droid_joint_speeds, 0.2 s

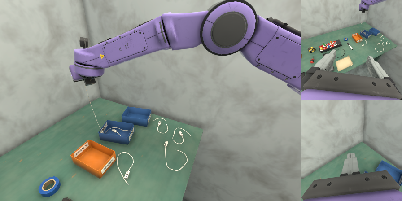R joints 122 20 -14 51 101 46 75, 676 -653 320, 33 -80 -50, -92 -39 2, 0. L joints 127 51 71 121 100 34 -15, 488 5 403, 40 -75 -52, -91 -36 -19, 94. Torso joints 778. Camera 516 -58 540, -16 -85 -51, -98 18 0

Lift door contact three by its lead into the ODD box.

[-0.22, 0.05, 0.11, -0.25, 0.03, -0.01, -0.06, 1.00, 0.00, 0.00, 0.00, 0.00, 0.00, 0.00, 0.00, 0.00, 0.000]
